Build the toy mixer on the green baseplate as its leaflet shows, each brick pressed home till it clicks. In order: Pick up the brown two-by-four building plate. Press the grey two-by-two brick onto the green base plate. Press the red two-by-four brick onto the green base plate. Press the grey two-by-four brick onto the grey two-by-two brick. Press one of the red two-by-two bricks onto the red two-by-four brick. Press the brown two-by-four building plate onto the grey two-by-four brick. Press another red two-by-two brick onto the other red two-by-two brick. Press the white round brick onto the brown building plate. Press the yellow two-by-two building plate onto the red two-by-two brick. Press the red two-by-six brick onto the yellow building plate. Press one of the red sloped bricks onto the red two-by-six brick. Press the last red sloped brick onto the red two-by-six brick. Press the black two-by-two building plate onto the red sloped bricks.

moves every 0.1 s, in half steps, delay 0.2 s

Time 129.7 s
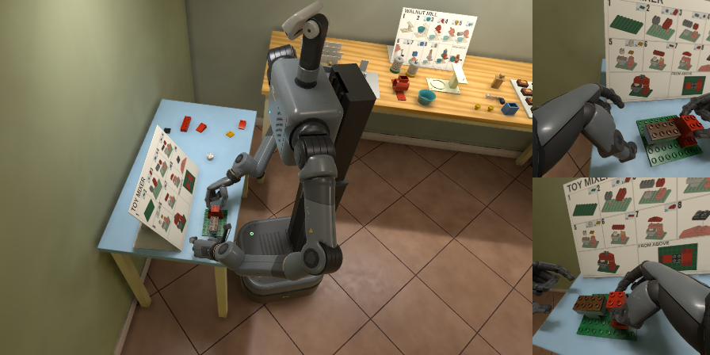C552 R471820456496569428402511517014t518524623i525565624m506545564r486543557e542759557 L464816416503576565599489508045t517496622i527412623m506456575r487460567e553727358

R500504500501500502500t500499500i500501500
R502502499t500499500i500502500
R500496500t500498500i500502500
R499480508t500495500i501505500m500500502r500499501
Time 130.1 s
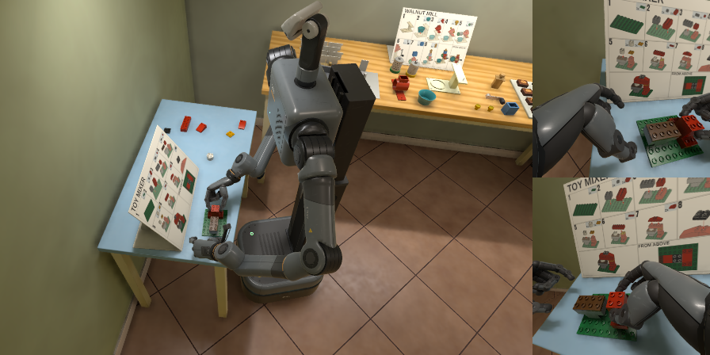C552 R471820456496569428402511516018t518522623i525567625m506545564r486543557e543759557 L464816415503576565599489508045t517496622i527412623m506456575r487460567e553727358

R495464522502498499500t500492500i501509500m500499505r500499505
R491466555504494499500t499495500m500498507r500497507
R484476584504490499500m500499507r500498507e468458587
R481488599504488499500m500500505r500499505e466448593
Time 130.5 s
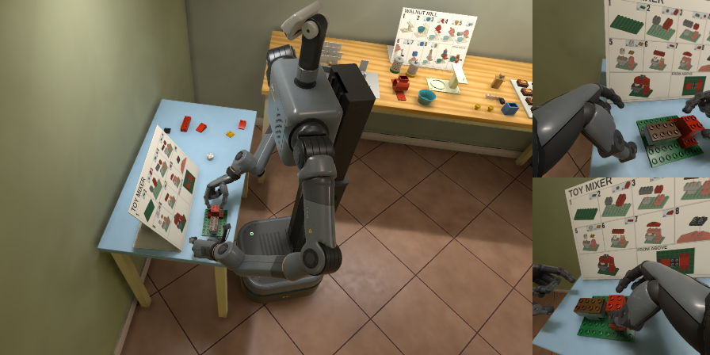C552 R470816458496570429402511516025t518517623i526573625m506545566r487542558e542757560 L464816415503576565599489508045t517496622i527412623m506456575r487460567e553727358

R480494600506486501500m500501503e471442584
R481500599506488501500m500500502e478438573
R483502598506488501500e481436565
R484504599506488501500m500500501e486438556
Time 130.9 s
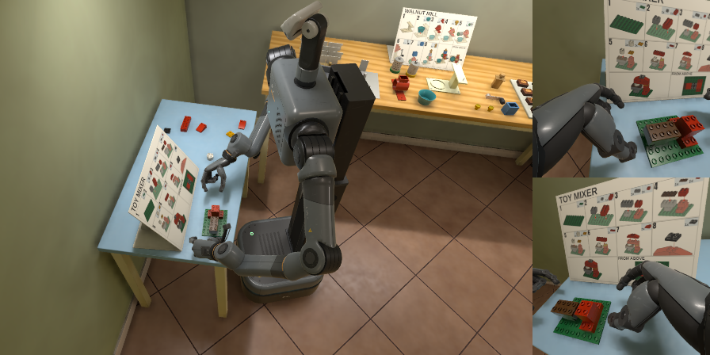C552 R467813478503573431401511508029t517515623i526577625m506544573r487540566e536747579 L464816416503576565599489508045t517496622i527412623m506456575r487460567e553727358

R482508601506488501500
R480510600506488501500
R481512599506488501500
R483514598507488502500
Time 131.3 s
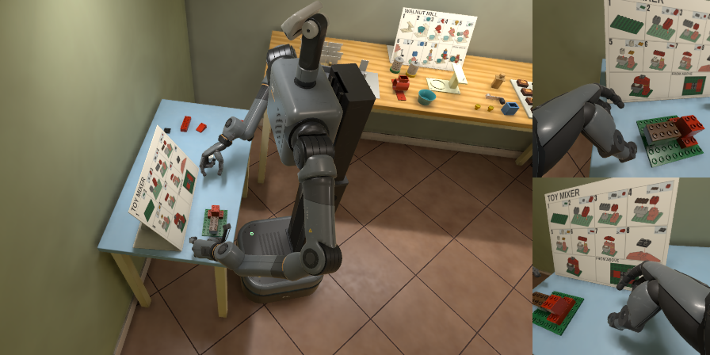C552 R463814500508575435401511500029t517515623i526577625m506544575r487540566e533733591 L464816415503576565599489508045t517496622i527412623m506456575r487460567e553727358

R483518598507488502500
R483522598506488501500
R483526592506488501500
R487530568504492502500
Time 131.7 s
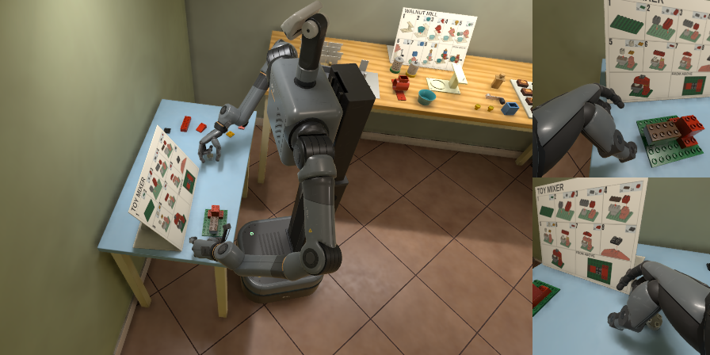C552 R459816521514578439401510491029t517515623i526577625m506544575r487540566e532725596 L464816415503576565599489508045t517496622i527412623m506456575r487460567e553727358

R492530540503496500500
R498520517
hold
hold
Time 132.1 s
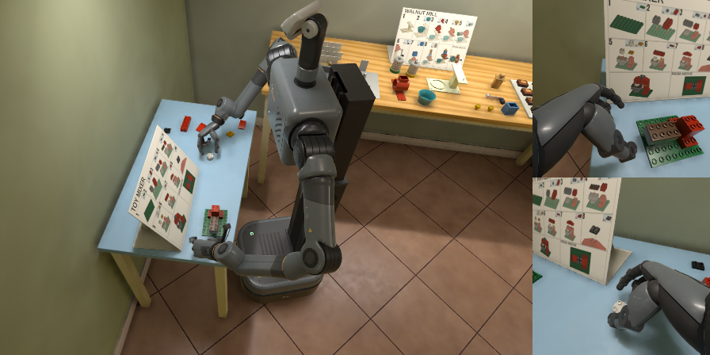C552 R456822537517580442402510485029t517515623i526577625m506544575r487540566e531724597 L464816416503576564599489508045t517496622i527412623m506456575r487460567e553727358

hold
R500516500t500503500i500498500
R501530502501500502500t500505500i500496500
R501532502i500496500
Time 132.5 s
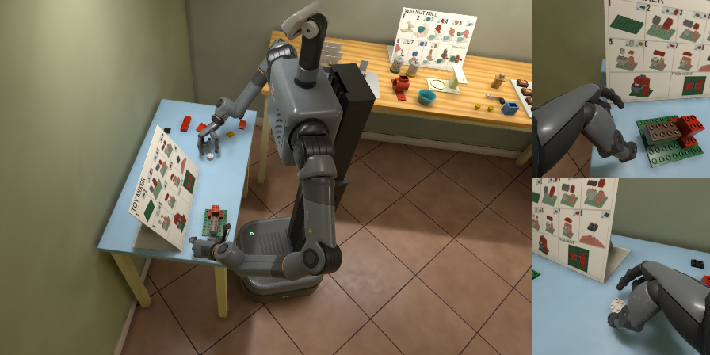C552 R456823537517580443402511485029t517515623i526577625m506544575r487540566e531725596 L464816415503576565599489508045t517496622i527412623m506456575r487460567e553727358

R500524500t500504500i500496500e504522486
R500514500t500503500i500496500e504514492
R500504500t500503500i500496500e502504499
Rt500503500i500496500
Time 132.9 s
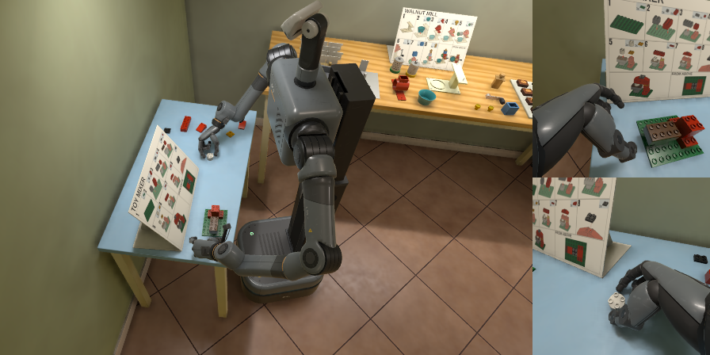C552 R457829537517580443402510485022t517520623i526573625m506544575r487540566e531730593 L464816415503576565599489508045t517496622i527412623m506456575r487460567e553727358

Rt500503500i500496500
Rt500503500i500496500
Rt499500500i500499500
R500496500t500506499i499494499m500500499r500500499
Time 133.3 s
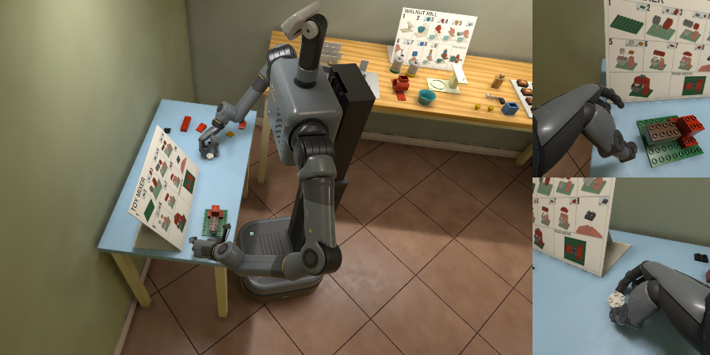C552 R457830537517581443402510485017t517523623i525568625m506544575r487540566e532731593 L464816415503576565599489508045t517496622i527412623m506456575r487460567e553727358

R500476500t501512498i499489497m500500497r500500497
R500452497t502515496i499486495
R502434477m500500497r500500497
R506426451500498500500t503516496i499485495m500500497r500500497
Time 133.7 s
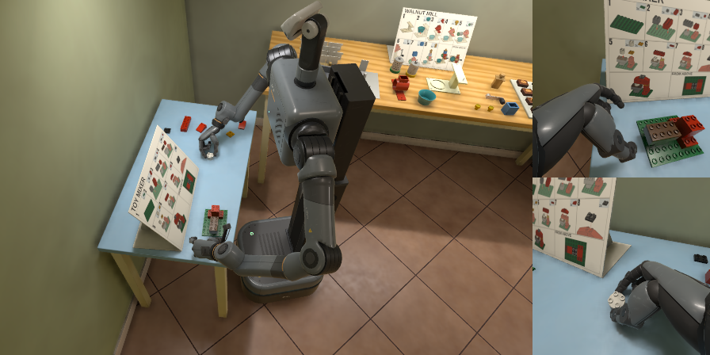C552 R457827537517580443402510485015t516524623i525567625m506544574r487540565e532729594 L464816415503576565599489508045t517496622i527412623m506456575r487460567e553727358

R509436427499496498500i499485496m500500497
R513454409499494498500m500500497r500500497
R512470399500494500500m500500497
R511478397500494500500m500500497r500501497
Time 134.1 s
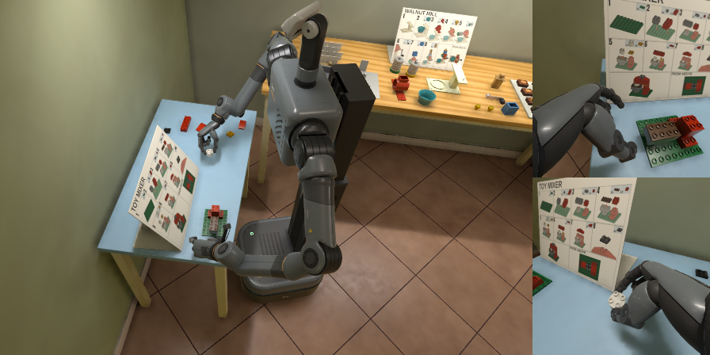C552 R458813528518581444402510484014t516525623i525566624m506544570r487540561e528719599 L464816416503576565599489508045t517496622i527412623m506456575r487460567e553727358

R512482396499494498500
R512484396497494500500m500500497r500501498e429518481
R514488395498494501500e429526474
R514490395500494500500e435536466
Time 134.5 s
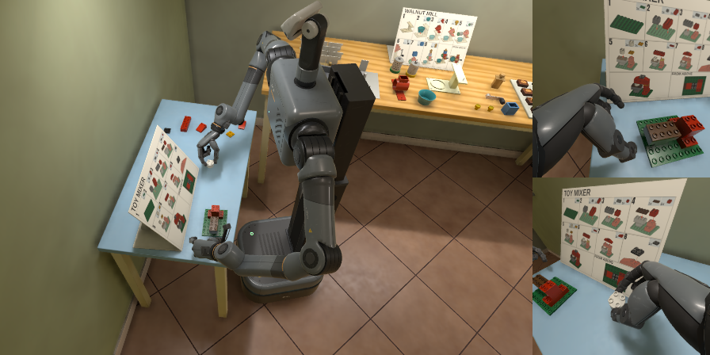C552 R460808506520580444403510480014t516525623i525566625m506544566r487541558e516719598 L464816415503576565599489508045t517496622i527412623m506456575r487460567e553727358

R514494395500494500500m500501499r500501499e441546458
R514496395500492500500e446550451
R514498395500492500500e451554442
R514500395500494500500e455554433
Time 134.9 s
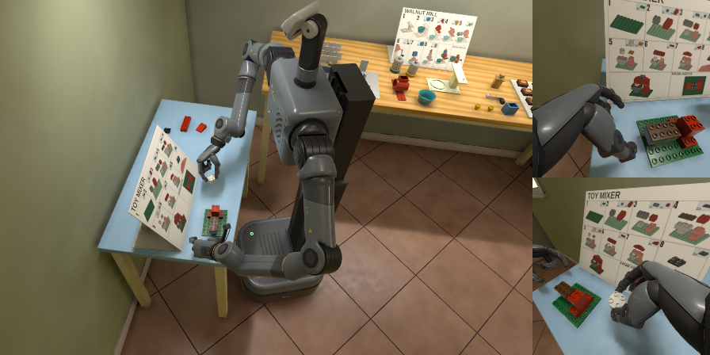C552 R463806483522580444403510476014t516525623i525566625m506544564r487542557e502727591 L464816415503576565599489508045t517496622i527412623m506456575r487460567e553727358

R514504395500494500500e458554428
R512506396500494500500e463552421
R512512396500494500500e471550418
R512520402500496500500e479544416
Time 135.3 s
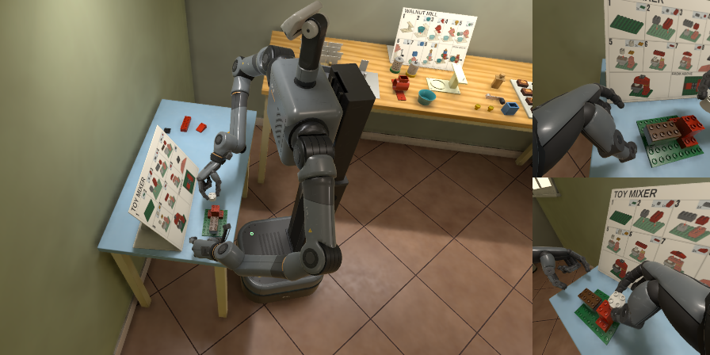C552 R466807460525580445405510471014t516525623i525566625m506545563r486542556e492739577 L464816415503576564599489508045t517496622i527412623m506456575r487460567e553727358

R507532434
R503536469498498501500t505516497
R502526493
hold
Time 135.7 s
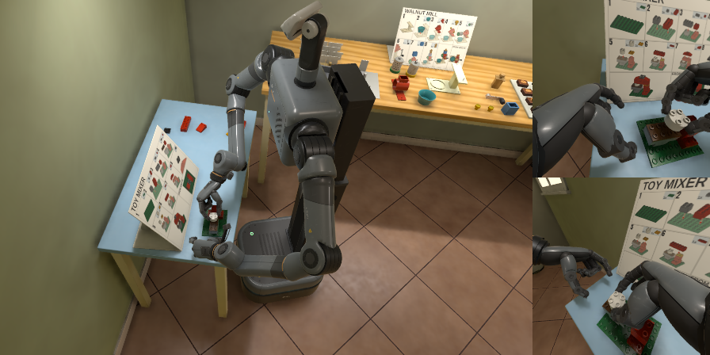C552 R468811440527580446406510468014t516525623i525566625m506545563r486542556e488748560 L464816415503576565599489508045t517496622i527412623m506456575r487460567e553727358

hold
R498500501
R498502501
R500506503502504499500
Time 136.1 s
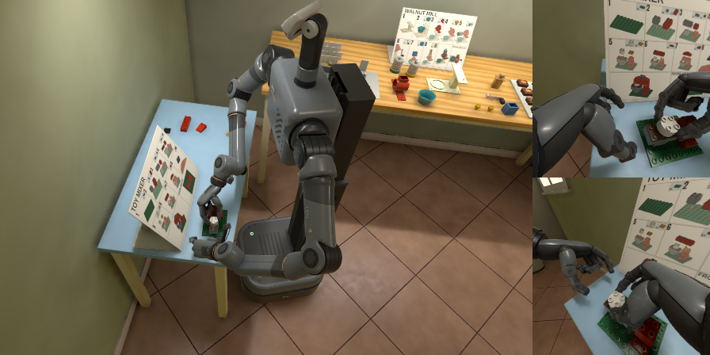C552 R468815439527580446406509467015t517525624i525566625m506545563r486542556e489750559 L464816416503576565599489508045t517496622i527412623m506456575r487460567e553727358

R499510506
R500508503502504499500
R500506503
hold
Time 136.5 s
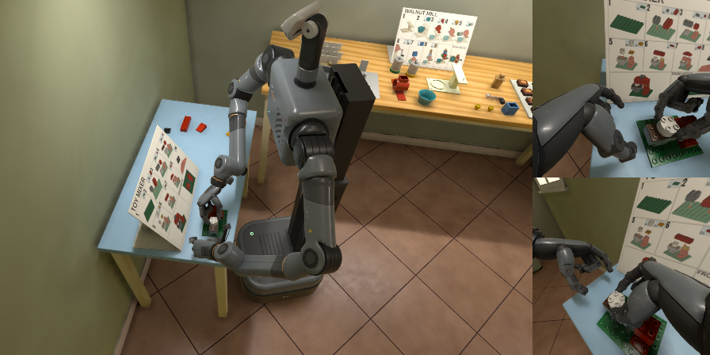C552 R468816440526580446405510469015t518525624i525566625m506545563r486542556e491750558 L464816415503576565599489508045t517496622i527412623m506456575r487460567e553727358

R500504500
hold
Rt502516496
hold
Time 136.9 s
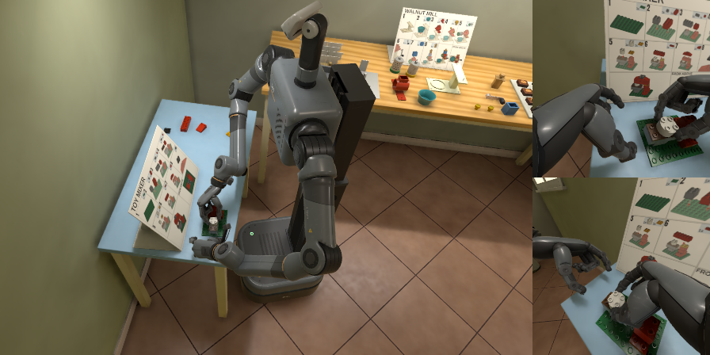C552 R468817440526580446405510470015t518525624i525566625m506545563r486542556e491751558 L464816415503576565599489508045t517496622i527412623m506456575r487460567e553727358

hold
R501506502t503524493i498477491r500500501
R500510503501500502500t504530489i498471487
R500514503
R500518503503500500500t504531489i498470487
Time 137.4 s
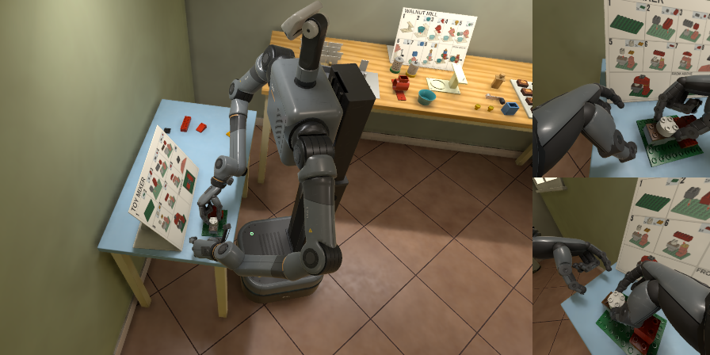C552 R468817440526580446405510470014t517525623i525566625m506545563r486542557e491751558 L464816415503576565599489508045t517496622i527412623m506456575r487460567e553727358

R500518503r500500499
R499520506
R499524506
R499524506t502531489
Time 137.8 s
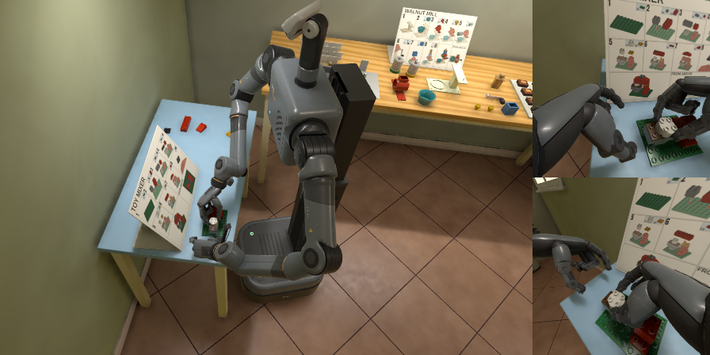C552 R468818440526580446405510469014t518525623i525566625m506545563r486543557e492751558 L464816416503576565599489508045t517496622i527412623m506456575r487460567e553727358

R499524506
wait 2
R500518503t501516496i499484495
R501512502503500500500t501500500i500499500e496500498
R500508500t500499500i500501500
R502504499500500500500t500499500i500501500
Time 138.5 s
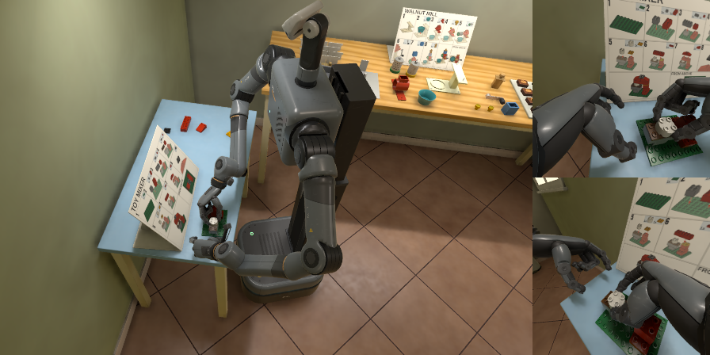C552 R468818440526580446405510469014t518525623i525566625m506545563r486542556e492751558 L464816416503576564599489508045t517496622i527412623m506456575r487460567e553727358

R502498499t499499500i500501500
R502494499498500501500t499498500i500502500
R502484499t500492500i501509500m500499504r500499504
R502470499t500492500i501509500m500500506r500499505
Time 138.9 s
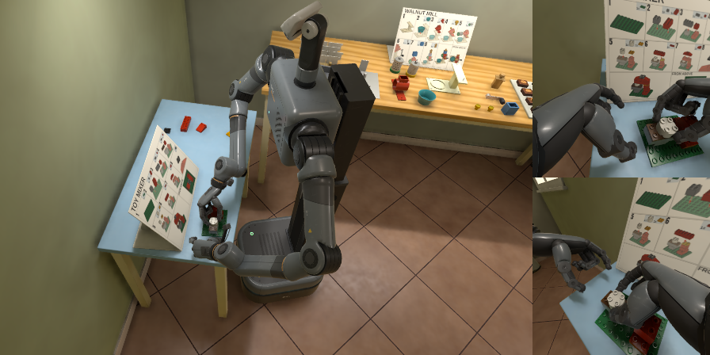C552 R468818440526580446405510469018t518523624i525568625m506545563r486542556e491751558 L464816415503576565599489508045t517496622i527412623m506456575r487460567e553727358

R500460500t500495500i501506500m500500506r500499505
R500460500t499499500m500500506r500499506
R500474500m500500505r500499505
R500490500m500499504r500499504
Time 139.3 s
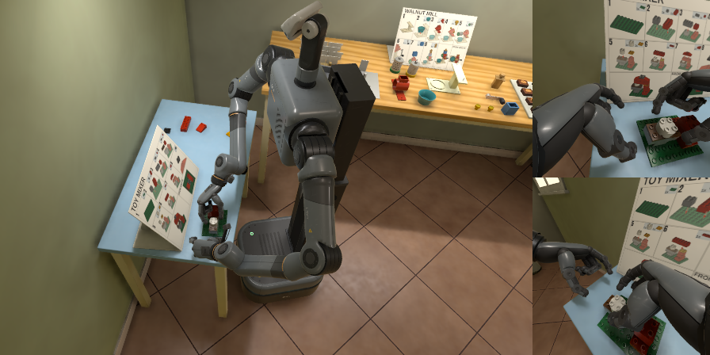C552 R468812440525580445405509469029t518515624i526577625m506544569r487541561e490750560 L464816415503576565599489508045t517496622i527412623m506456575r487460567e553727358

hold
Rm500500501r500500501
hold
Rt500497501i500504501
Rt500488501i501513502
Rt500479500i502519501
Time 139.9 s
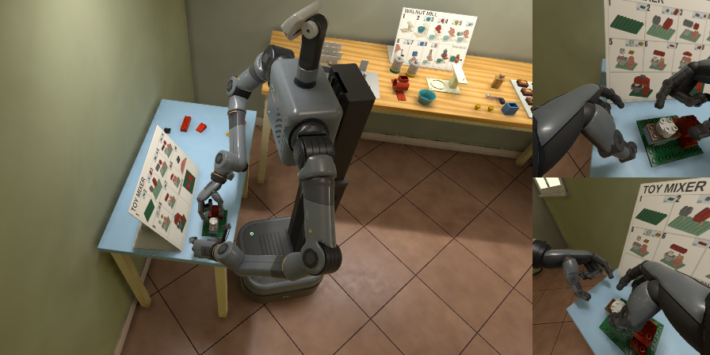C552 R468809440525580445405509469029t517515624i526577625m506544575r487540567e489749560 L464816415503576565599489508045t517496622i527412623m506456575r487460567e553727358

Rt500477498i502522498
Rt500483497
Ri501507498
hold
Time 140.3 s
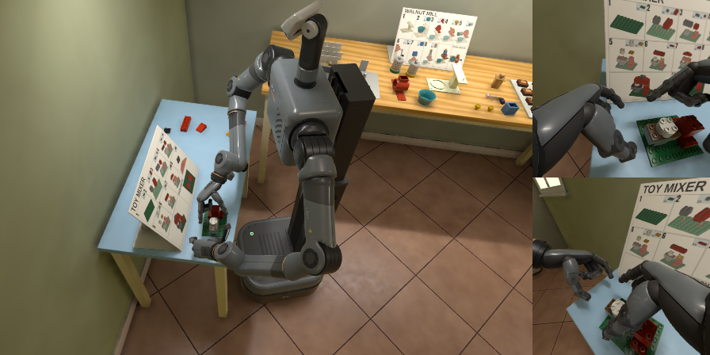C552 R468809440525580445405509469064t517492623i529601625m506544575r487540567e489749560 L464816415503576565599489508045t517496622i527412623m506456575r487460567e553727358

hold
R502502524500498500500t501502501i500497501e495486519
R504504551503496500500t500508502i499491501e499474543
R506506579504492502500t500511502i499488501e508464563
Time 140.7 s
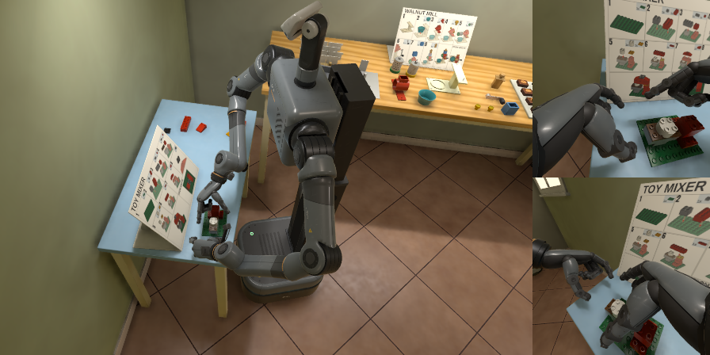C552 R468809440525580445405509469071t517487622i529605624m506544575r487540567e489749560 L464816415503576565599489508045t517496622i527412623m506456575r487460567e553727358

R505508597504492502500t500513501i499489499e517454574
R507510606504492502500i499490493
R507510606504492502500i499488487
R509510604506490501500i500489486
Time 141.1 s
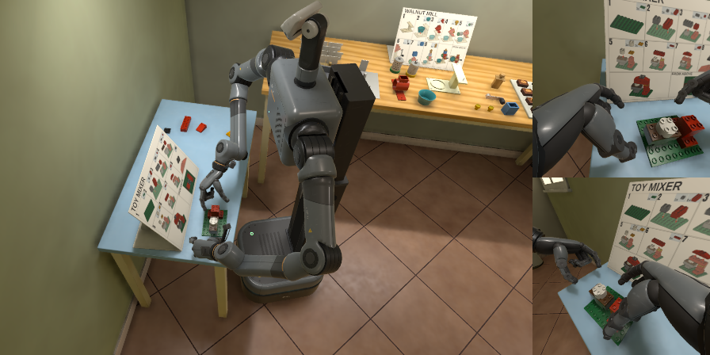C552 R469810458527582449407509465052t517499624i528590625m506544575r487540567e490741573 L464816416503576565599489508045t517496622i527412623m506456575r487460567e553727358

R508510603506490501500t500501496i500497493
R506510604504492502500t500506491i500498496e535442554
R507510606505492503500t500511484
R507512606505490503500t500510491i500498499
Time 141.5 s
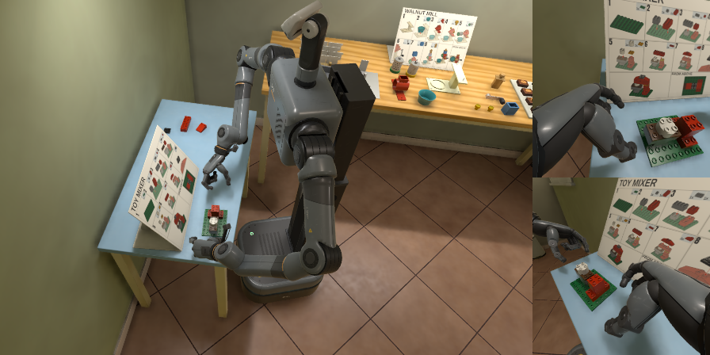C552 R471812481529584454409509459040t517505623i527579611m506544575r487540567e497729587 L464816415503576565599489508045t517496622i527412623m506456575r487460567e553727358

R508512603504490502500t500507502i499492498m500500498r500500498
R508512603504492502500t500499499i500500499m500500501r500500501
R506512604505492503500t500501497i500498499m500499500r500501500
R507514606505492503500t501507495i500496499m500500498r500501498
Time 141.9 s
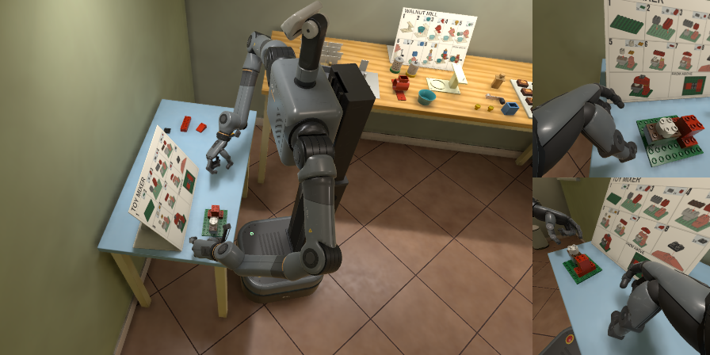C552 R473815504531586460412509453026t517516615i526573608m506544574r487540566e508718597 L464816415503576565599489508045t517496622i527412623m506456575r487460567e553727358

R507514606504492502500t500500496i500503501m500500501r500500501
R508514603504492502500m500500501r500499501
R508514603505490503500
R508516603505490503500
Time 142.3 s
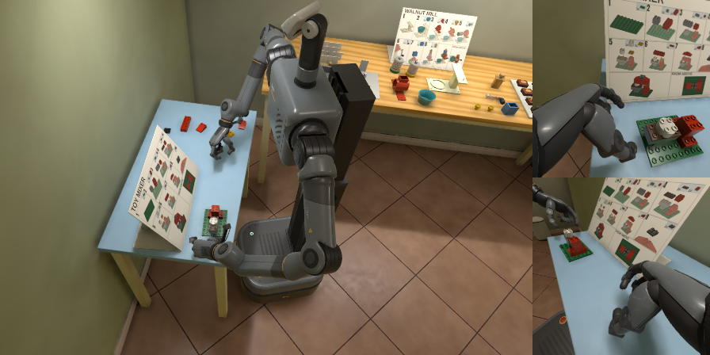C552 R475817527532588465415510448024t518518609i526574608m506544574r487541566e521712601 L464816415503576565599489508045t517496622i527412623m506456575r487460567e553727358

R506516604505492503500e533492502
R506518604505492503500
R509518604504492502500
R508520603503492503500
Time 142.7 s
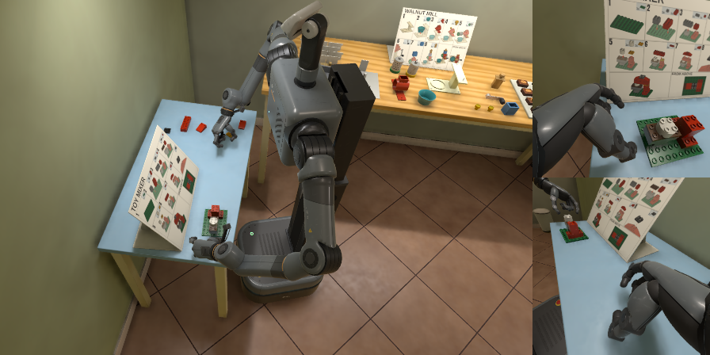C552 R476820550532590470419510442028t518516608i527577609m506543575r487540567e529708602 L464816415503576565599489508045t517496622i527412623m506456575r487460567e553727358

R507524599504492505500
R504526577505494503500
R504524551504496502500
R502516524
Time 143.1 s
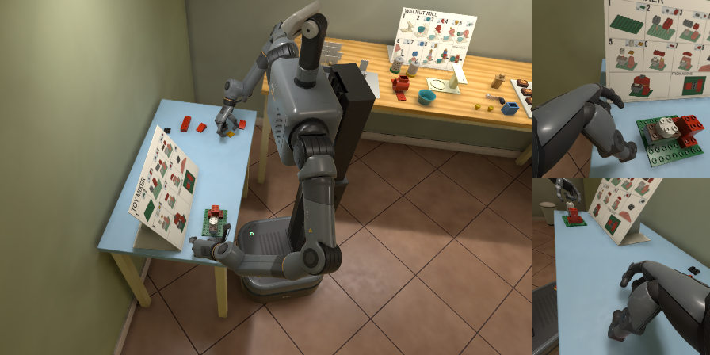C552 R478825572531591474422509438028t518516608i527577609m506543575r487540567e532710602 L464816416503576565599489508045t517496622i527412623m506456575r487460567e553727358

hold
hold
hold
R500514500502498499500t500503500i500497500
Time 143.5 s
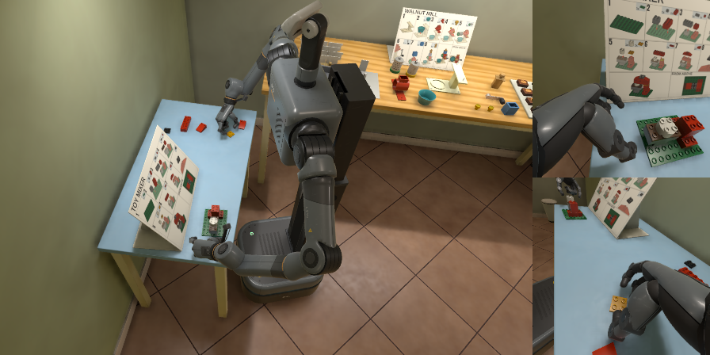C552 R479827576531592476423510437028t518516608i527577609m506543575r487540567e531712601 L464816416503576565599489508045t517496622i527412623m506456575r487460567e553727358

R500528503t500505500i500495500
R500530503
R500524500t500504500i500495500
Ri500495500
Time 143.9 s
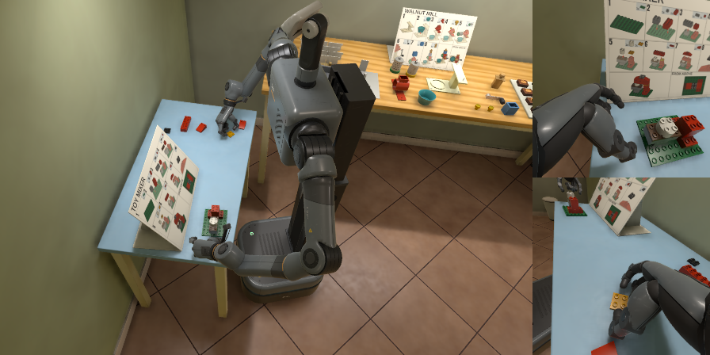C552 R479831577532592477424510436023t518519608i526574609m506543575r487540567e530715601 L464816415503576565599489508045t517496622i527412623m506456575r487460567e553727358

R500504500i500495500
Rt500502500i500495500
Rt500503500i500495500
Rt500503500i500495500
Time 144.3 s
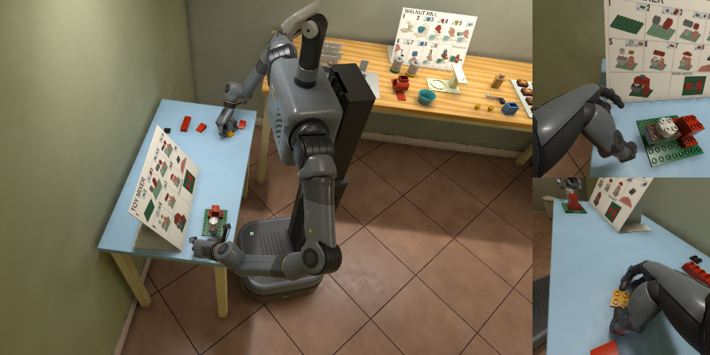C552 R479833577532592477424510436017t518522608i526568609m506543575r487540567e530718599 L464816415503576565599489508045t517496622i527412623m506456575r487460567e553727358

Rt500502499i500498499
Ri500497498m500500498r500500498
R501500502t500505499i500495498m500500497r500500497
R500498500t500504499m500500497r500500497
R500494500t500505499m500500497r500500497
R500488497i499494497m500500497
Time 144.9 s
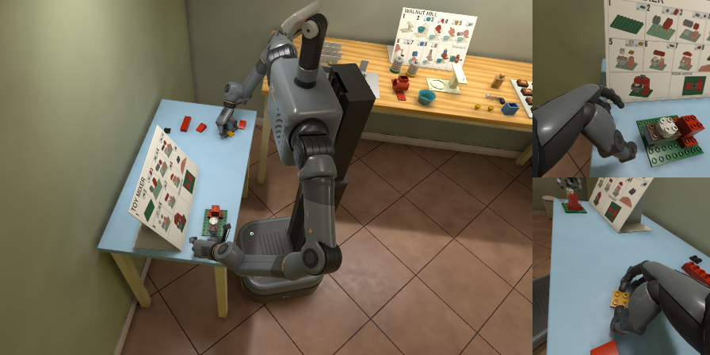C552 R479833577532592477424511436014t518524608i526566609m506544572r487540564e530718600 L464816415503576565599489508045t517496622i527412623m506456575r487460567e553727358

R500476484500502500500
R497466466500506500500t501507498i499492497m500500497r500501498
R496462436500514500500t501505498i500494498m500500497r500500497
R495464413500520500500m500500497r500500497
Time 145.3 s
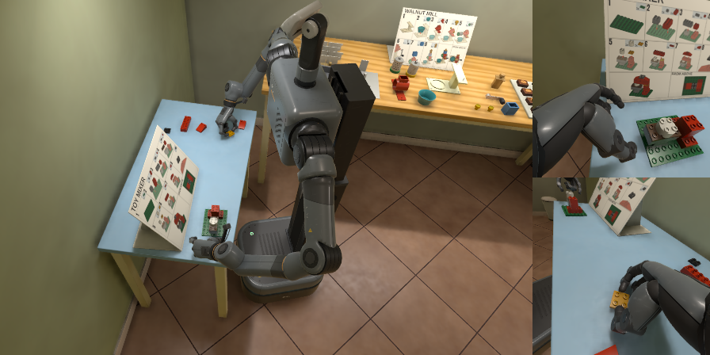C552 R478830575532592476423511437014t517524609i526565609m506544569r487540562e530715601 L464816416503576565599489508045t517496622i527412623m506456575r487460567e553727358

R495468400500520500500m500500498r500501498
R492472397498520501500t501506497i499493497m500501498r500501498
R492476397498522501500t501507497i499492496m500501498
R495480397500522500500t501508497i499491496r500501498
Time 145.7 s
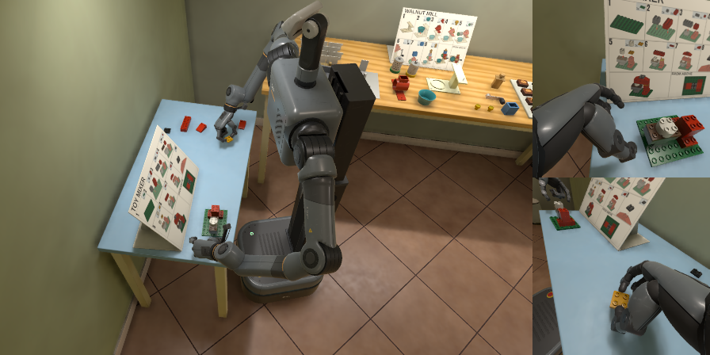C552 R477822556528592473415511448014t517524609i526565610m506544566r487541559e533708602 L464816415503576565599489508045t517496622i527412623m506456575r487460567e553727358

R495482397500522500500t502509496i499490495
R492484397498522501500t502510496i499489495r500501499
R491484396498522501500
R493486394500522500500e473546486
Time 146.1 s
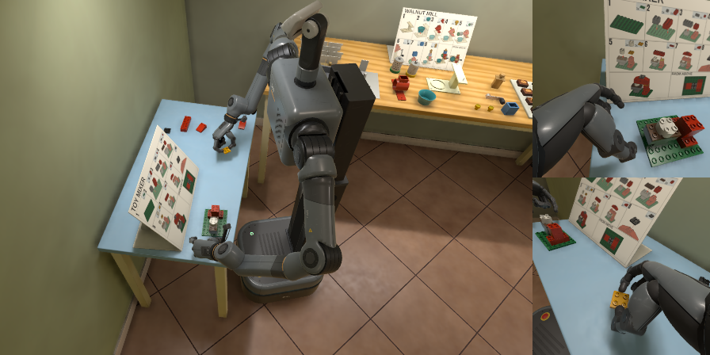C552 R476819533523592468408510463014t517524608i526565610m506545564r486542556e532710602 L464816415503576565599489508045t517496622i527412623m506456575r487460567e553727358

R494486396500522500500m500500499e475556479
R494488396500522500500e486570470
R494490396501520502500e492582460
R494490396501520502500t502508496i499490495
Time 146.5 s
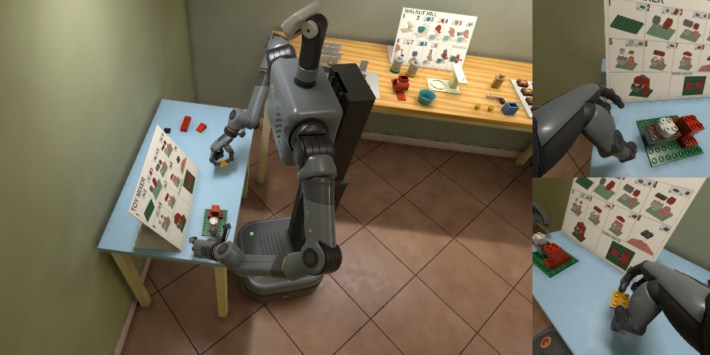C552 R474816510516592465403509479014t517524608i526565610m506545563r486543556e527720599 L464816415503576564599489508045t517496622i527412623m506456575r487460567e553727358

R494490396500522500500t502507497i499491496
R494492396500522500500t502504498i500494497
R494494396501522502500e503586409
R494494396501522502500m500500501e499578402
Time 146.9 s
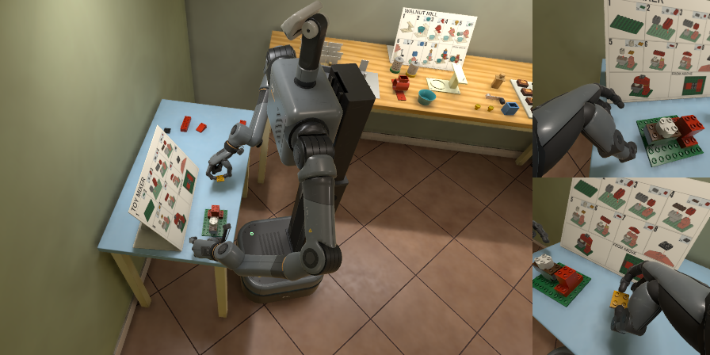C552 R472814487510592463401509494014t517524608i526566610m506545563r486543556e526739587 L464816415503576564599489508045t517496622i527412623m506456575r487460567e553727358

R493498394500522500500r500500501e498570395
R494502399498520501500e498558392
R496506417498516501500e498540410
R497510443500512500500
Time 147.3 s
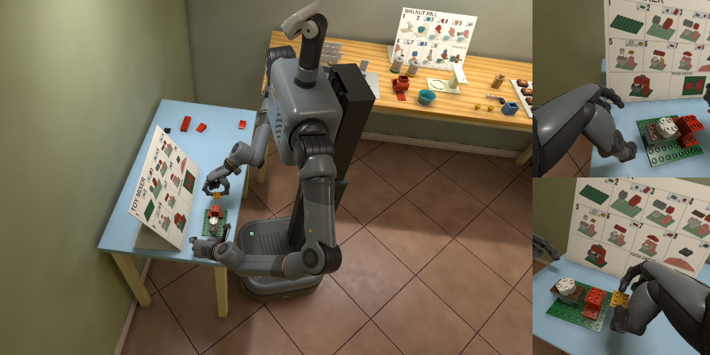C552 R471814465503592462401508511014t518524609i526566610m506545564r486543557e527756566 L464816415503576565599489508045t517496622i527412623m506456575r487460567e553727358

R498508473500506500500
R499502493
hold
hold
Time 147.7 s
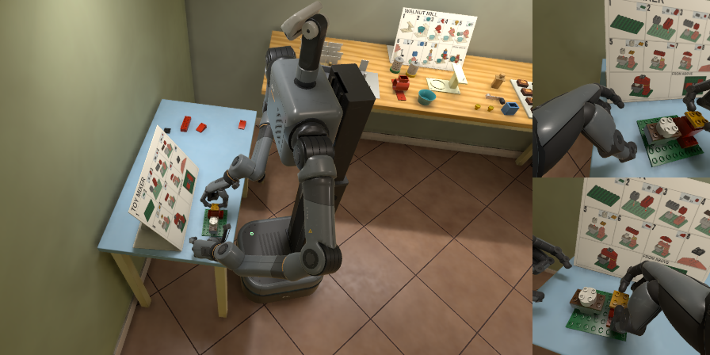C552 R470815454500592462402507518014t518524608i526566610m506545564r486543557e527762552 L464816415503576565599489508045t517496622i527412623m506456575r487460567e553727358

R501506502504496499500
R500510503507492499500
R500508503506492501500
R500506503
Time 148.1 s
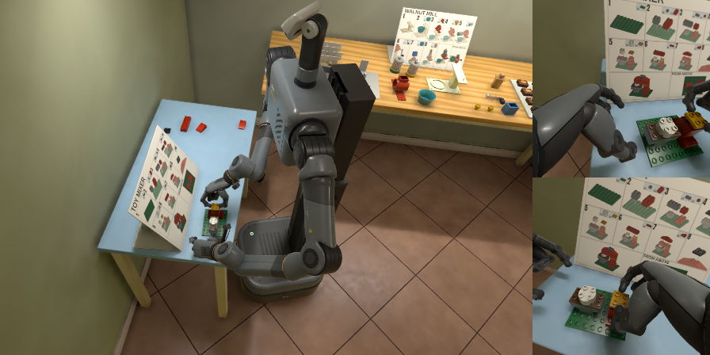C552 R470816454501593464402507516014t518524608i526566610m506545564r486543557e526762552 L464816415503576565599489508045t517496622i527412623m506456575r487460567e553727358

hold
R500504500
hold
Rt500505498
